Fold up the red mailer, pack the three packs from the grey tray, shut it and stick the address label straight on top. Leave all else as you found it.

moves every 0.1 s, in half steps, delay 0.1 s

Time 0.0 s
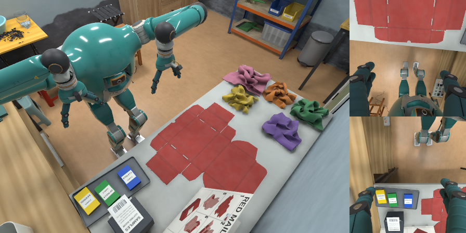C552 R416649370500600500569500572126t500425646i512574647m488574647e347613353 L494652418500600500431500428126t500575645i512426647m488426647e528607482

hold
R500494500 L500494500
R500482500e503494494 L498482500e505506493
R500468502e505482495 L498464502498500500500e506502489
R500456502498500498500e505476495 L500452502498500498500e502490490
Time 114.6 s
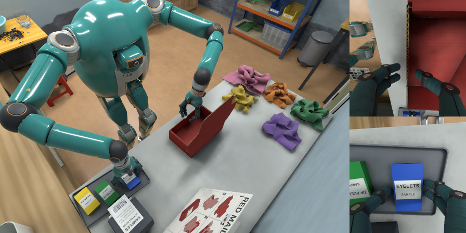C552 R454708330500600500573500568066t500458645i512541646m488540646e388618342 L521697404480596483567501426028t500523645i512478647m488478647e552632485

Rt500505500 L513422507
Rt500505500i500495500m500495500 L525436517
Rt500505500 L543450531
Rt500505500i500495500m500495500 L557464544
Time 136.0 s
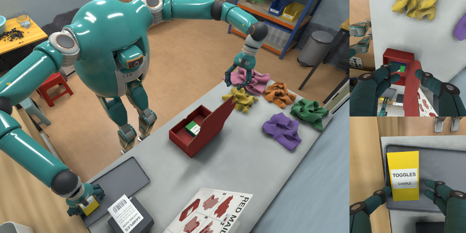C552 R421706304500600500571500571066t500458645i512541646m488541646e369613345 L571656419480594472581500442028t500523645i512478647m488478647e557612504

R510502510
R509504508
R507506505
hold
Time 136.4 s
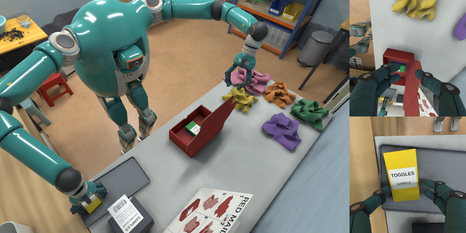C552 R423707305500600500571500571066t500458645i512541646m488541646e370613345 L571656419480594472581500442028t500523645i512478647m488478647e557612504

R500502502
hold
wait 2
Rt500505500i500495500m500495500
hold
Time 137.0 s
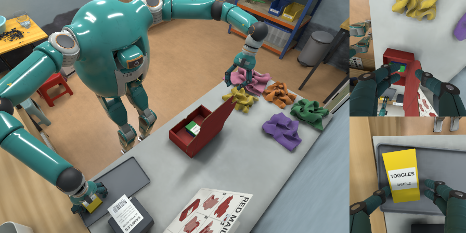C552 R423707306500600500571500571066t500458645i512541646m488541646e370613345 L571656419480594472581500442028t500523645i512478647m488478647e557612504

Rt500505500i500495500m500495500
Rt500505500i500495500m500495500
Rt500505500i500495500m500495500
Rt500499500i500495500m500500501
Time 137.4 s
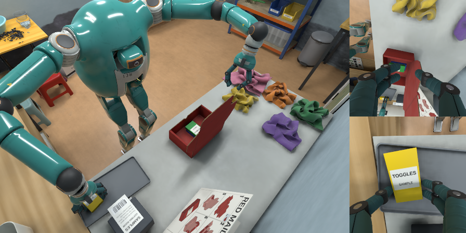C552 R423707306500600500571500571056t500463645i512536646m488536646e370613345 L571656419480594472581500442028t500523645i512478647m488478647e557612504

Rt500499500i500495500
Rt500505500i500498500m500496500
Rt500515498i500492499m500489498
Rt500523495i500487497m500484497
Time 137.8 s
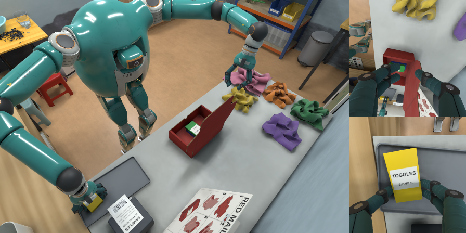C552 R423707306500600500571500571053t500464646i512532647m488535647e370613345 L571656419480594472581500442028t500523645i512478647m488478647e557612504

Rt500523494i500484496m500483496
Rt500523493i500482495m500481495
hold
Ri500482496m500481496
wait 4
R502484502
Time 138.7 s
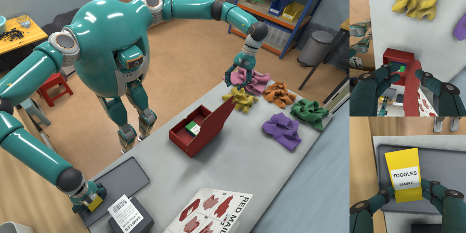C552 R423707306500600500571500571050t500466645i512532646m488534647e370613345 L571656419480594472581500442028t500523645i512478647m488478647e557612504

R505456505
R519438518
R541436541
R558440556
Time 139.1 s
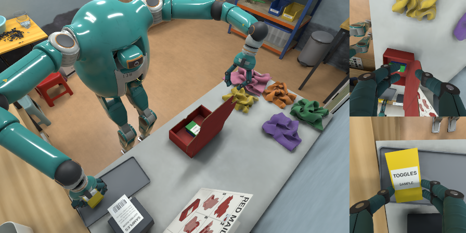C552 R426697309500600499571500571050t500466645i512532646m488534647e368610345 L571656419480594472581500442028t500523645i512478647m488478647e557612504

R570442567
R577450574e534482492
R583460573
R588474572
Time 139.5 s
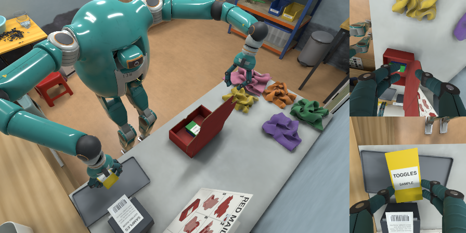C552 R441686324500600499571501571050t500466645i512532646m488534647e372606345 L571656419480594472581500442028t500523645i512478647m488478647e557612504

R592488571
R596492572
R598492572
R596494572500502498500e592508500
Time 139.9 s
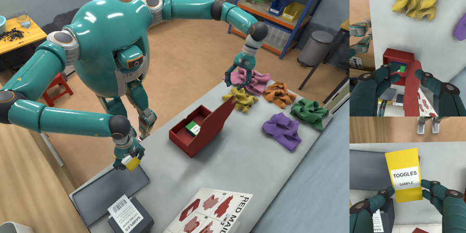C552 R462683339499600500570501571050t500466645i512532646m488534647e387608342 L571656419480594473581500442028t500523645i512478647m488478647e557612504

R596494570e595506504
R596494570e598508511
R596496572e600510518
R596490570e601506528
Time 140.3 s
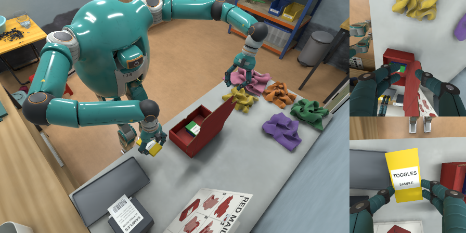C552 R483682354500600500571500570050t500466645i512532646m488534647e408610343 L571656419480594473581500442028t500523645i512478647m488478647e557612504

R594496571e601510534
R598496570e599508544
R599502568e600512552
R599502564e596510562
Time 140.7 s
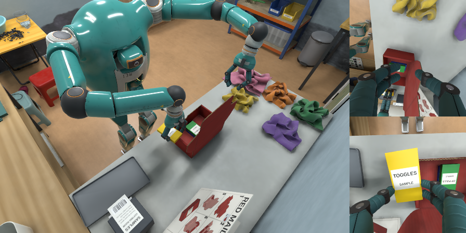C552 R505680369500600500571500570050t500466645i512532646m488534647e431612350 L571656419480594473581500442028t500523645i512478647m488478647e557612504

R598510564e594514569
R593522555e587520576
R583544545e574534578
R565560531e558540570
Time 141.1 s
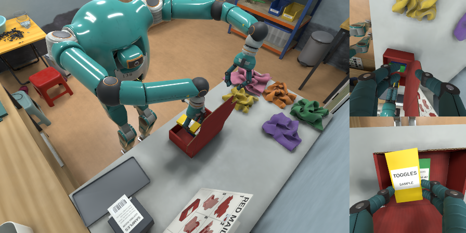C552 R526684382499600500571500570050t500466645i512532646m488534647e452615365 L572656419480594473581500442028t500523645i512478647m488478647e557612504

R542572516
R522566504
R506552499
R502532498
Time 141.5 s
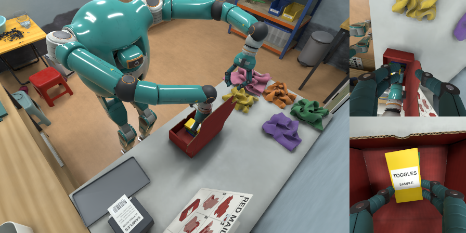C552 R534698386500600500571500570050t500466645i512532646m488534647e461624378 L572656419480594473581500442028t500523645i512478647m488478647e557612504

R500516498
hold
hold
hold
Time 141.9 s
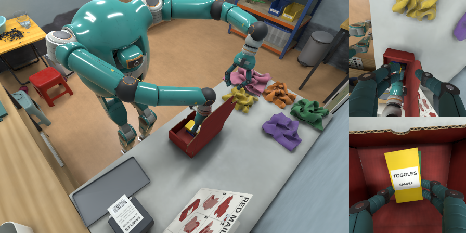C552 R534700386500600500571500570050t500466645i512532646m488534647e462626379 L571656419480594472581500442028t500523645i512478647m488478647e557612504

R500500500
hold
R502502498
hold
